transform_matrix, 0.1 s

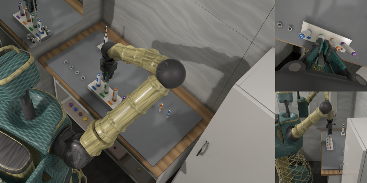R 569 -74 198, 1 0 -100, -22 -98 0, 5. Base. Camera -407 -568 1688, 54 17 -82, 46 -88 13
matrix: 0.975 -0.222 0.009 0.569 -0.222 -0.975 0.001 -0.074 0.008 -0.003 -1.000 0.198; gripper: 0.005
base: 0.000 0.000 0.000

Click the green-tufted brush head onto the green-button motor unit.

matrix: 0.981 -0.191 0.008 0.569 -0.191 -0.982 0.002 -0.073 0.008 -0.003 -1.000 0.193; gripper: 0.000
